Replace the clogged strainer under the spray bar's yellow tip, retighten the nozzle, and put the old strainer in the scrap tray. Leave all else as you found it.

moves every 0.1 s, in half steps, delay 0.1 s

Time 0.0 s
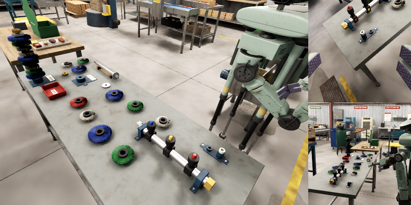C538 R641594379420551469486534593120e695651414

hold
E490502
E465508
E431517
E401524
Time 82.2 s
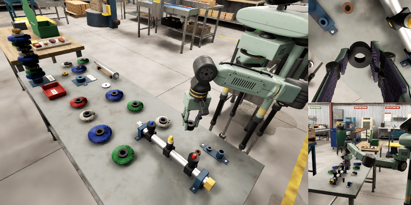C538 R542619370500600500401500484036e631581372

R474484479500464500500
R474490479500464500500
R472490478497464501500
R471490480497464501500
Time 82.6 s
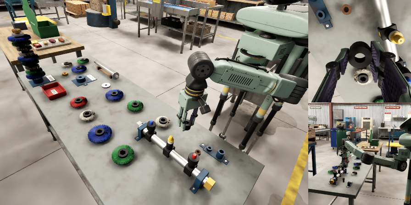C538 R536616366500600501409501458036e624577374

R471490480498464499500e470486510
R472490478500464500500e470486510
R472490478500464500500e470490510
R474490479499464502500e468490509
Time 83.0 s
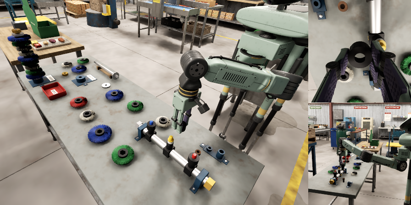C538 R530613361500600501424501435036e617574376

R471490480499464502500
R473494481500464500500
R475502482498466499500
R477510482498470499500
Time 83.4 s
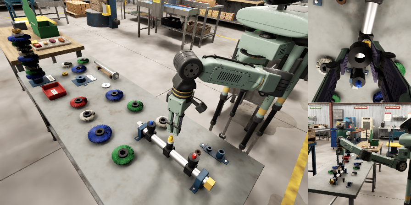C538 R525612357500600501444501417036e610573378

R485522488500480500500
R494528493500490500500
R496520499
hold
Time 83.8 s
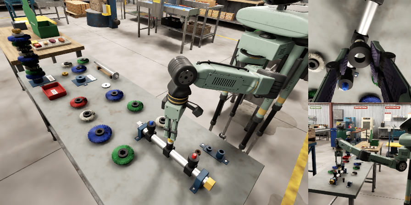C538 R522616355501600500455501411036e606575379

R499500502499500502500
hold
hold
R500508500
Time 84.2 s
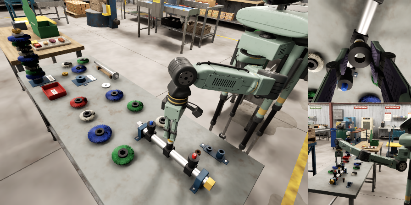C538 R522617355500600500455500411036e607576378

R502518501
R502524501e508504497
R500522500
R500512500
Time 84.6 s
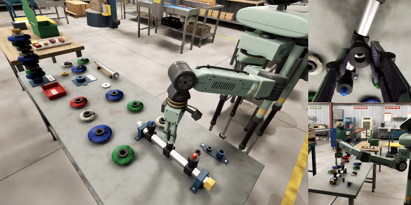C538 R522621355500600500455500411036e608577378

hold
hold
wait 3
R500504500
R500508500
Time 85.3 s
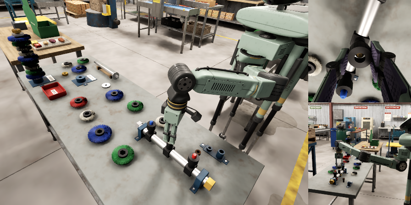C538 R522621355500600500455500411036e608577377

R500512500
R500512500
R500512500
R500510500
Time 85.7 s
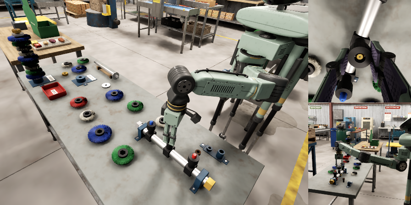C538 R522624355500600500455500411036e608579377

R500510500
R500510500
R500512500
R500510500
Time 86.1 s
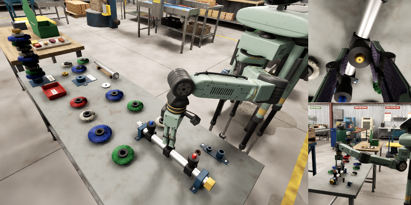C538 R522626355500600500455500411036e608580377

R500500500
hold
hold
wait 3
R501502498500542500500
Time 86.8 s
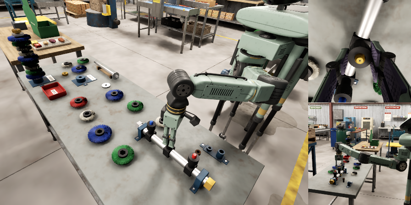C538 R522626355500600500455500411036e608580376

R501502498500586500500e501508498
R501502498500604500500
R500502500500602500500
R500502500500606500500e496506499
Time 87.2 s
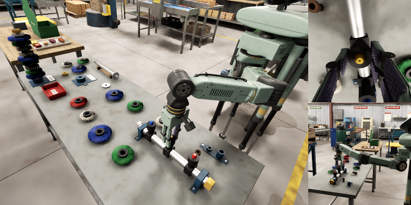C538 R522626355500600500413500451036e608582376

R500502500500606500500
R500502500500606500500e498506499
R500502500500604500500
R500502500500606500500e498506499
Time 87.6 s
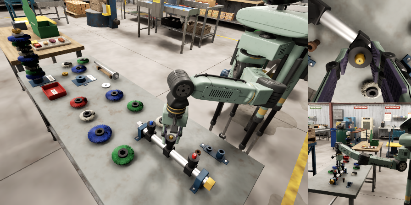C538 R522627355500600500404500526036e608583376

R500502500500604500500
R500502500500604500500e498502499
R500502500500598500511
R500502500500562500500
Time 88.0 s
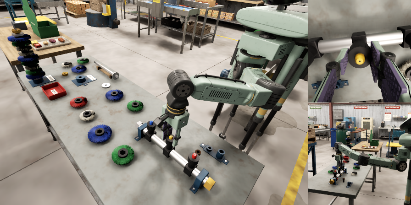C538 R522627355500600500456500590036e607585376

R500502500500524500500
hold
hold
hold
R500500500500454500500
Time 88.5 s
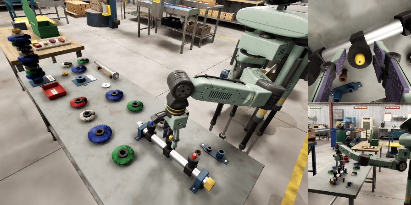C538 R522627355500600500466500594047e607585376

R500500500500406500500e502492501
R500500500500388500500
R500498500500388500500e504492501
R500500500500386500500
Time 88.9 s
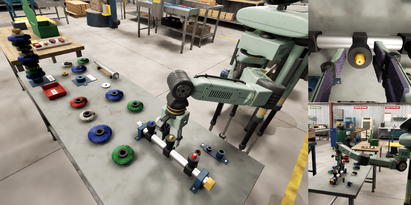C538 R522627355500600500416500555047e608584376

R500500500500386500500e499488502
R500500500500386500500
R500500500500386500500e499488502
R500500500500386500500
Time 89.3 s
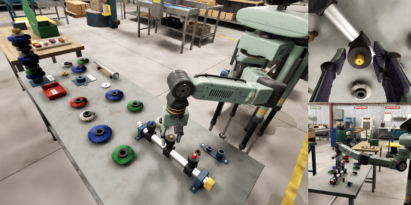C538 R522627355500600500403500475047e608582376

R500500500500386500500
R500500500500386500500e501490503
R500500500500388500500
R500498500500388500500e501488503
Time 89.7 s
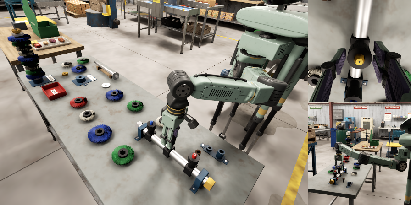C538 R522627355500600500445500416047e608581376

R500500500502390501500
R500500500500386500500e503488503
R500502500500386500500
R499498502500388500500e500486504
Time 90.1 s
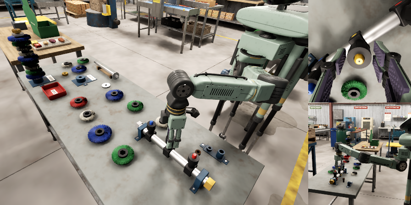C538 R522627355500600500525500403047e608579377

R500498500500388500500
R500498500500386500500e500484504
R500500500500388500500
R500500500500386500500e500484504
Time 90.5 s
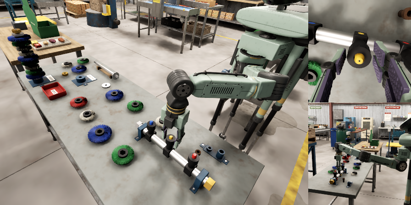C538 R522627355500600500593500463047e608576378

R500500500500390500500
R500500500500388500500e500484506
R500500500500388500500
R500498500500386500500e502482507
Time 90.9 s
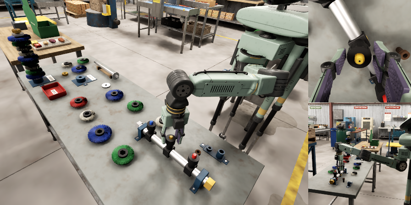C538 R522627355500600500594500533047e608573379

R500500500500386500500
R500500500500388500500e503482508
R500500500500394500481
R500500500500428500500
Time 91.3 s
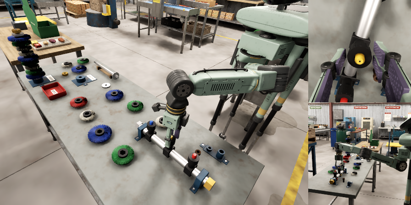C538 R522627355500600500530500595047e608569380

R500500500500468500500
R501500498500492500500
R502500501500498500500
hold
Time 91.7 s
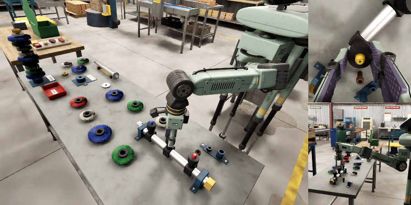C538 R522627355500600500507500600036e608569380

hold
hold
hold
R502500501500546500500e501502498
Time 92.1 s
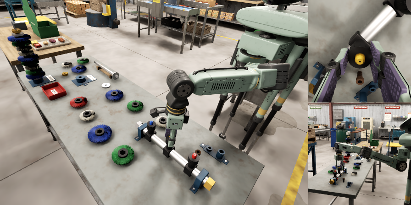C538 R522627355500600500506500600036e608569380

R502500501500592500500
R502500501500612500500e500514494
R502500501500614500500
R502500501500616500500e500516494
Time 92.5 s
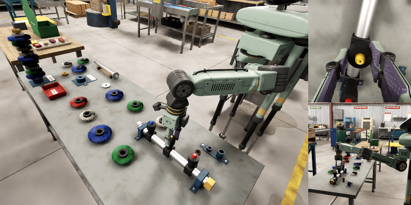C538 R522627355500600500563500577036e608571380

R502500501500616500500
R502500501500616500500e502514494
R502500501500614500500
R502500501500614500500e504514495
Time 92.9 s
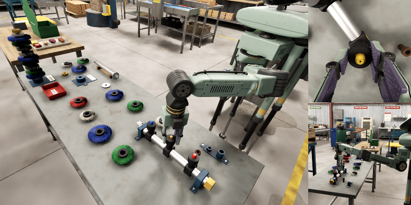C538 R521627355500600500600500495036e608575378

R502500501500616500500
R503500499500616500500e501512496
R503500499500616500500
R503500499500614500500e501510496
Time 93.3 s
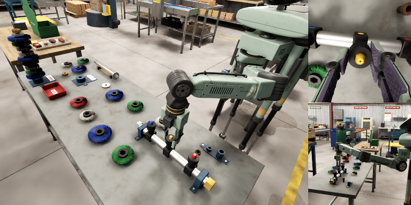C538 R522627355500600500562500421036e608578377

R501500498500612500500
R501500498500610500500e499510497
R501500498502614501500
R501500498500614500500e499508497
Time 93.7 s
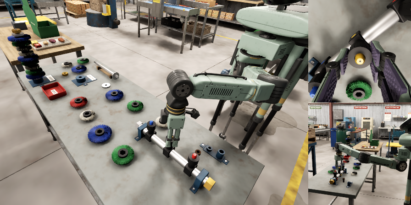C538 R522627355500600500495500400036e608579377

R501500498500614500500
R501500498500610500500e499508497
R501500498500612500500
R500500500500612500500e496506499
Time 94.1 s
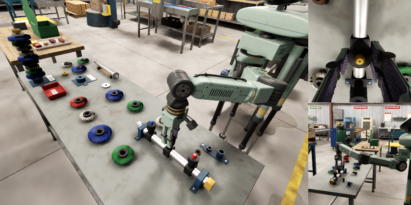C538 R522627355500600500423500436036e608582376

R500500500500614500500
R500500500500614500500e498506499
R500500500500614500500
R500500500500614500500e498504499
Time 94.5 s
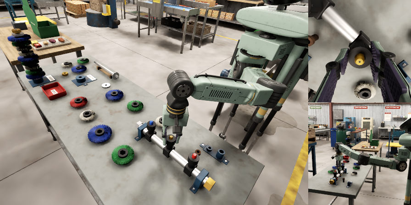C538 R522627355500600500403500524036e608584376

R500500500500614500500
R500500500500612500500e498504499
R500500500500604500511
R500498500500568500500
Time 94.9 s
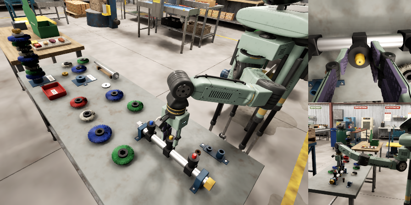C538 R522627355500600500443500582036e608585376

R500498500500526500500
hold
hold
hold
R500500500500454500500e502494501
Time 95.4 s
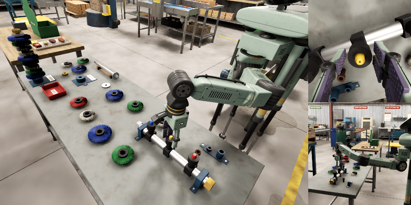C538 R522627355500600500461500592047e608586375

R500500500500408500500
R502500501500388500500e500492500
R500502500501390498500
R500500500500388500500e497490501
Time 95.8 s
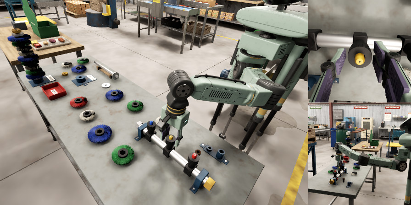C538 R522627355500600500420500560047e608585376

R499500502500388500500
R500500500500388500500e504492501
R500500500500388500500
R500500500500388500500e499488502
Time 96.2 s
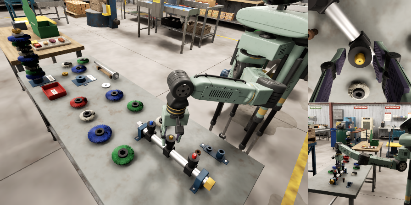C538 R522627355500600500402500481047e608583376

R500500500500388500500
R500500500500388500500e499490502
R500500500500390500500
R500500500500390500500e501488503
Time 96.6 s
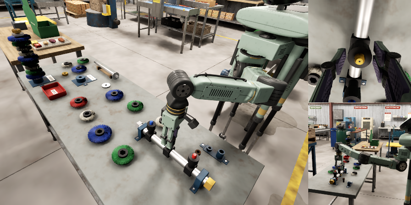C538 R522627355500600500448500415047e608581376

R500500500500388500500
R500498500500390500500e501488503
R500500500500388500500
R500500500500388500500e503490503
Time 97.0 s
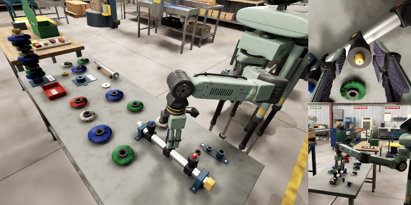C538 R522627355500600500536500407047e608579377

R500500500500388500500
R500500500500388500500e500484504
R500500500500386500500
R500500500500386500500e502484505
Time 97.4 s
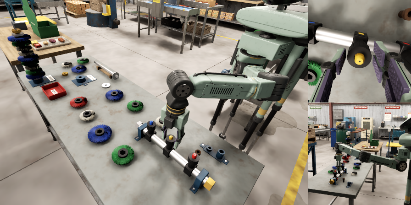C538 R522627355500600500593500463047e608576378

R500500500500388500500
R500500500500390500500e504486506
R500500500500390500500
R500498500500388500500e502482507
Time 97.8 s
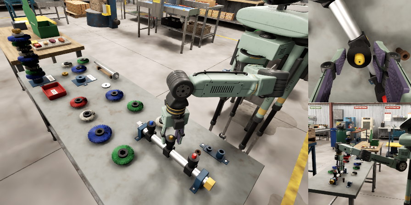C538 R522627355500600500590500544047e608573379

R500500500500390500500
R500500500500390500500e502482507
R500500500500396500480
R500498500500430500500
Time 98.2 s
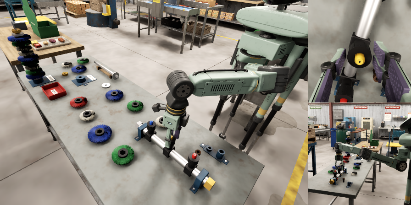C538 R522627355500600500539500592047e608570380

R500500500500470500500
R500500500500490500500
hold
hold
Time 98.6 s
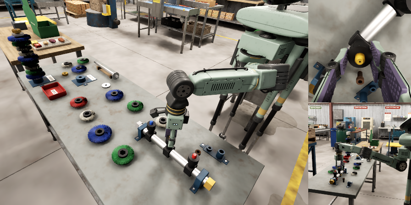C538 R522627355500600500507500600036e608569380

hold
hold
R500500500500546500500e500502500
R500500500500592500500
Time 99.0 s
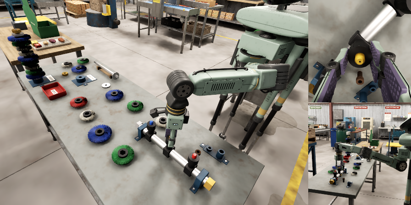C538 R522627355500600500507500600036e608569380

R500500500500612500500
R500500500500612500500e503518493
R500500500500614500500e502514494
R502500501500612500500e502512494
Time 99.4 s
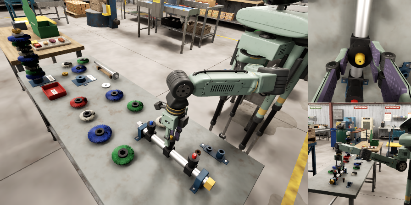C538 R522627355500600500572500569036e608572379

R502500501500614500500
R502500501500614500500e501510496
R502500501502610501500
R502500501500612500500
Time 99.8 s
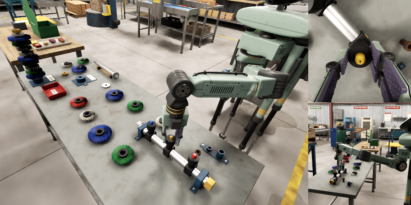C538 R522627355500600500600500493036e608575378

R502500501500614500500e501510496
R502500501500614500500
R502500501500612500500
R503500499500612500500e501510496
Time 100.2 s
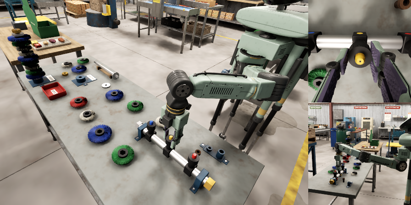C538 R521627355500600500562500421036e609578377

R503500499500612500500
R503500499501612498500e498508499
R503500499501612498500
R501500498500612500500e501510498
